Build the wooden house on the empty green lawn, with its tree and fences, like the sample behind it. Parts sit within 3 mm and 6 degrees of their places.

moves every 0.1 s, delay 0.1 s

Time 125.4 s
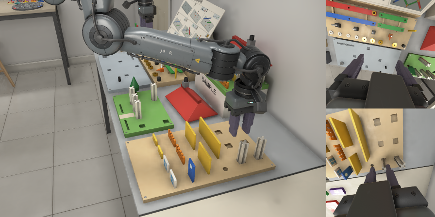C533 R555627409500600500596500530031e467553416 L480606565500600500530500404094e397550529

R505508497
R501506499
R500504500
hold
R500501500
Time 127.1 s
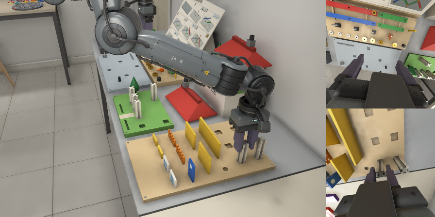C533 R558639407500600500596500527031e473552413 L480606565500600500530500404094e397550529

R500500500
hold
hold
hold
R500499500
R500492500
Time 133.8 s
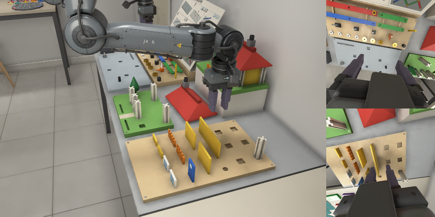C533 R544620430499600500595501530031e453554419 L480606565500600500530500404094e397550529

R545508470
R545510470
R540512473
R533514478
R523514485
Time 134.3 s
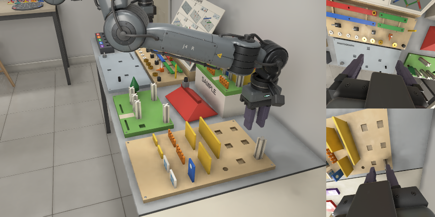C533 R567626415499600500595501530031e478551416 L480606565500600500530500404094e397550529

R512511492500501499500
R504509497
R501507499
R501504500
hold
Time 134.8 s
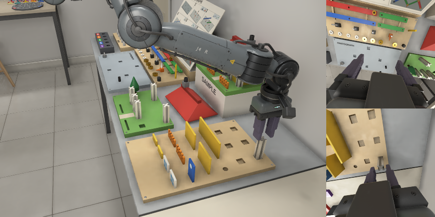C533 R572631411500600500596500529031e487548413 L480606565500600500530500404094e397550529

R500501500
R499501500
hold
hold
hold
R500512500
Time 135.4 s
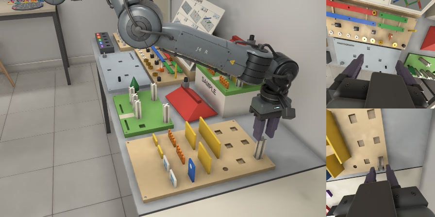C533 R572632411500600500596500529031e487548413 L480606565500600500530500404094e397550529

R500522501500501500500e508497502
R500517500
R500508500
R500503499
hold
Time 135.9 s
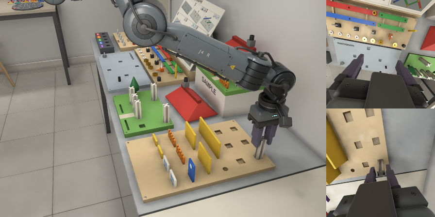C533 R572639412500600500596500528031e490547413 L480606565500600500530500404094e397550529

hold
R500500500500500500469
hold
hold
hold
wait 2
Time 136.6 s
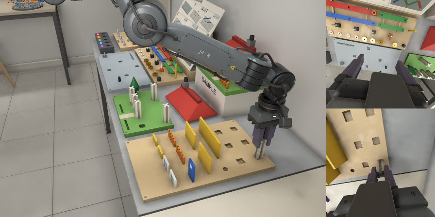C533 R572639412500600500596500528019e490547413 L480606565500600500530500404094e397550529

R500498500
R500492500
R498484501
R489473505
R478466510
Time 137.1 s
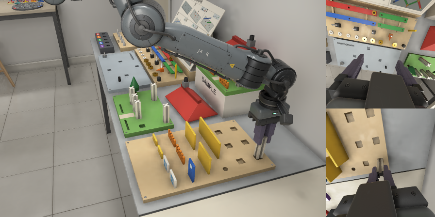C533 R572635412500600500596500528019e487548413 L480606565500600500530500404094e397550529

R467469514
R459475517
R455482519
R453488520
R452492521
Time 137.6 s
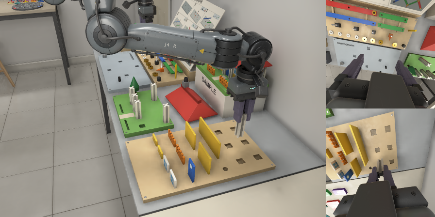C533 R554620419500600500596500528019e464553419 L480606565500600500530500404094e397550529

R451495522
R451497521
R452499521500499500500
R452501521
R452503520
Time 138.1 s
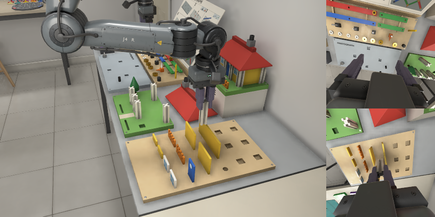C533 R527617431500600500596500529019e438552417 L480606565500600500530500404094e397550529

R452505520
R453507521
R454509521
R454511520
R454514520e499488465
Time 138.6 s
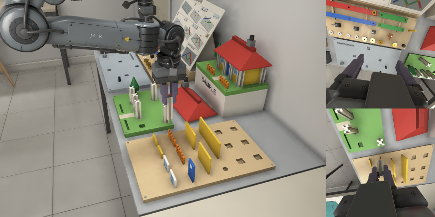C533 R501620442501600499596500529019e423544400 L480606565500600500530500404094e397550529

R457517519e506491471
R465520515e510496480
R477521509e510500491
R489518505e504502501
R497513502e502502504
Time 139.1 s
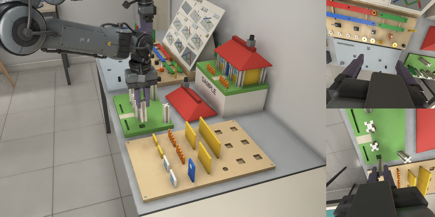C533 R480630451500600500596500529019e427541386 L480606565500600500530500404094e397550529

R500508500e500502504
R500504500e500501502
R500502500e500501501
R501502500e501501501
Re501500501
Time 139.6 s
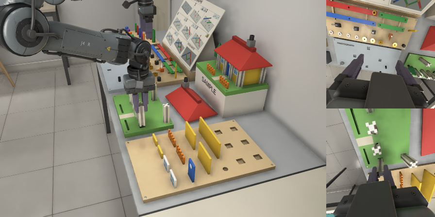C533 R479634451500600500596500529019e427541387 L480606565500600500530500404094e397550529

hold
hold
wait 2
R499500500
R499501500500499500500
R500503500500498501500
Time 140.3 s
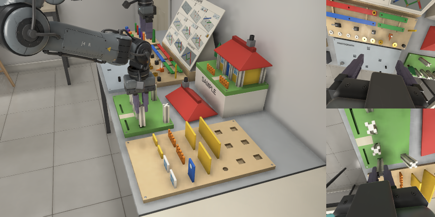C533 R480635451500600500596500529019e428541388 L480606565500600500530500404094e397550529

R500504500500498501500
R500505501
R500505500500502500500
R500506500500503500500
R500506500500501500500
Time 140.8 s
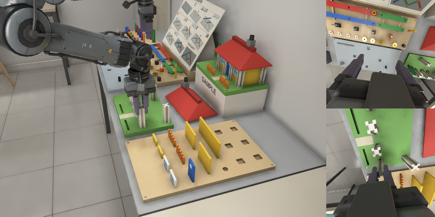C533 R480637451499600500595501530019e428542389 L480606565500600500530500404094e397550529

R500504500500499500500
hold
hold
R500500500500500500512
hold
hold
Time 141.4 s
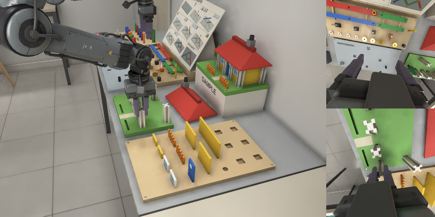C533 R479639451500600500595500530019e428542389 L480606565500600500530500404094e397550529

hold
hold
hold
R500498500
R500491500
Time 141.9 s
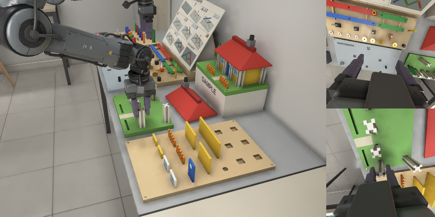C533 R479638451500600500595500530031e428542389 L480606565500600500530500404094e397550529

R500482500
R501468499
R505458498500500500487
R519461491
R535471483
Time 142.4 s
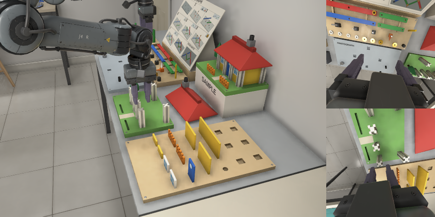C533 R481623451500600500595500530031e426540385 L480606565500600500530500404094e397550529

R544484478
R547496477
R549504476
R549508475
R548511476
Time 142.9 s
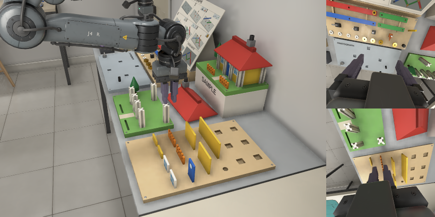C533 R506618439499600501595500530018e422545407 L480606565500600500530500404094e397550529

R547514476
R546517477
R543519478
R536520482
R528520486
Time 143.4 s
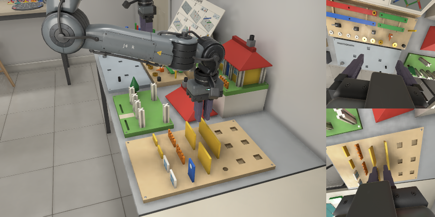C533 R531628426499600500595501530018e442552417 L480606565500600500530500404094e397550529

R516516491e517503498
R508511496e508501499
R502508500e503500499
R501505500
R500503500
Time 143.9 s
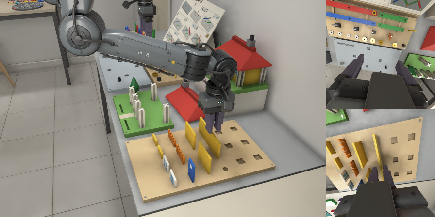C533 R537635423500600500595500530018e451553416 L480606565500600500530500404094e397550529

R500502500
hold
hold
hold
R500511500
R499521500500501499500
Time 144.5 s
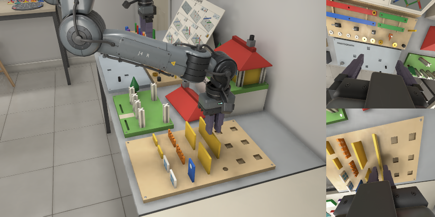C533 R537635423500600500595500530018e452553416 L480606565500600500530500404094e397550529

R499517499
R500508500
R500503500
R500501500
hold
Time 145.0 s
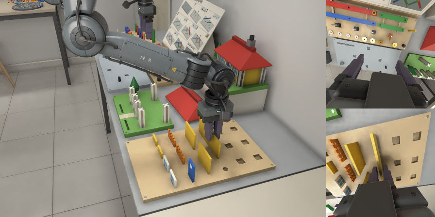C533 R537642423501600500596499529018e453553415 L480606565500600500530500404094e397550529

R500500500500500500482
hold
hold
hold
hold
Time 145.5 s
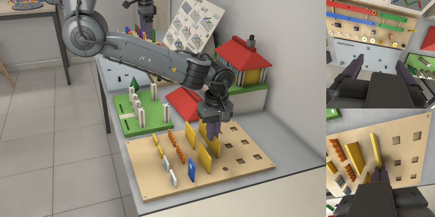C533 R537642423500600500596500529005e453553414 L480606565500600500530500404094e397550529

hold
R500499500
R500493500
R499485502
R494475508
R487468516
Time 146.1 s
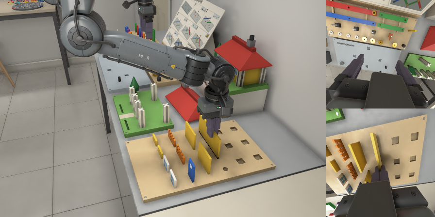C533 R537638424501600500596499529005e452553415 L480606565500600500530500404094e397550529

R480469525
R475474531
R472479534
R470482535
R470485536
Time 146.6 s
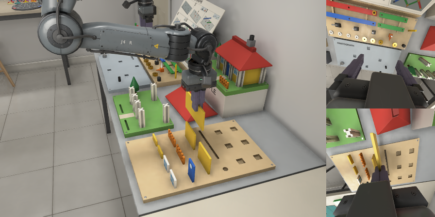C533 R524623439501600500596499529005e439552414 L480606565500600500530500404094e397550529

R470486537
R470488538
R470491538500499501500
R470494537
R472496536
